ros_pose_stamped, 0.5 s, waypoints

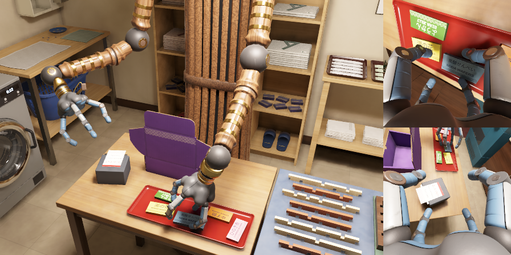R 591 -310 224, 24 74 -63, 76 -54 -35, 139, tips 0 -79 179, 78 0 179, 0 79 179, -79 0 179. L 696 141 48, 11 -40 -91, -85 43 -30, 103, tips 0 61 179, 61 0 179, 0 -61 179, -61 -1 179. Base. Camera 1562 538 1026, -78 -32 -54, -38 92 0
right_pose: {position: {x: 0.5906, y: -0.3097, z: 0.2241}, orientation: {x: -0.833, y: -0.348, z: -0.280, w: 0.328}}
right_gripper: {position: 0.1386}
right_thumb: {thumb_x: 0.0000, thumb_y: -0.0795, thumb_z: 0.1793}
right_index: {index_x: 0.0783, index_y: 0.0000, index_z: 0.1791}
right_middle: {middle_x: 0.0000, middle_y: 0.0787, middle_z: 0.1791}
right_ring: {ring_x: -0.0787, ring_y: 0.0000, ring_z: 0.1791}
left_pose: {position: {x: 0.6960, y: 0.1413, z: 0.0478}, orientation: {x: 0.494, y: -0.843, z: 0.207, w: 0.054}}
left_gripper: {position: 0.1028}
left_thumb: {thumb_x: 0.0000, thumb_y: 0.0615, thumb_z: 0.1790}
left_index: {index_x: 0.0609, index_y: 0.0000, index_z: 0.1790}
left_middle: {middle_x: 0.0000, middle_y: -0.0609, middle_z: 0.1790}
left_ring: {ring_x: -0.0609, ring_y: -0.0008, ring_z: 0.1789}
base: {forward: 0.0000, left: 0.0000, turn_left: 0.000}

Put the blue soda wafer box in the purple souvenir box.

right_pose: {position: {x: 0.5913, y: -0.3097, z: 0.2237}, orientation: {x: -0.833, y: -0.348, z: -0.279, w: 0.328}}
right_gripper: {position: 0.1390}
right_thumb: {thumb_x: 0.0000, thumb_y: -0.0793, thumb_z: 0.1793}
right_index: {index_x: 0.0785, index_y: 0.0000, index_z: 0.1788}
right_middle: {middle_x: 0.0000, middle_y: 0.0794, middle_z: 0.1788}
right_ring: {ring_x: -0.0794, ring_y: 0.0000, ring_z: 0.1789}
left_pose: {position: {x: 0.7006, y: 0.1414, z: 0.0404}, orientation: {x: 0.494, y: -0.843, z: 0.207, w: 0.055}}
left_gripper: {position: 0.1030}
left_thumb: {thumb_x: 0.0000, thumb_y: 0.0613, thumb_z: 0.1794}
left_index: {index_x: 0.0614, index_y: 0.0000, index_z: 0.1790}
left_middle: {middle_x: 0.0000, middle_y: -0.0614, middle_z: 0.1790}
left_ring: {ring_x: -0.0614, ring_y: 0.0000, ring_z: 0.1790}
base: {forward: 0.0001, left: 0.0000, turn_left: 0.000}
